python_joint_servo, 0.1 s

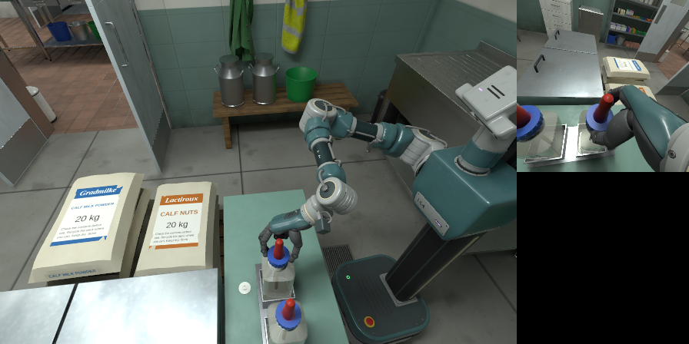R joints 106 24 -94 104 62 -85 121, 586 46 252, 21 34 -92, 85 -52 1, 51, tips 15 14 124, 23 80 125, 6 80 125, -10 42 57, -22 41 51. Torso joints 596. Camera 699 355 890, -14 -69 -71, -97 22 -2
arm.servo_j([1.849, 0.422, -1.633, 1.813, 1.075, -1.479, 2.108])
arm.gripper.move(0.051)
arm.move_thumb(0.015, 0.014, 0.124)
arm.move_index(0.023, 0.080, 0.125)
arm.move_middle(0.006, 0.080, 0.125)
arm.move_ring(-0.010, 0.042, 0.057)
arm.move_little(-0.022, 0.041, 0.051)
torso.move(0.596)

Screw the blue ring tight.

arm.servo_j([1.864, 0.222, -1.651, 1.662, 1.134, -1.806, 2.506])
arm.gripper.move(0.036)
arm.move_thumb(0.017, 0.032, 0.121)
arm.move_index(0.023, 0.071, 0.124)
arm.move_middle(0.006, 0.070, 0.123)
arm.move_ring(-0.011, 0.043, 0.056)
arm.move_little(-0.021, 0.041, 0.051)
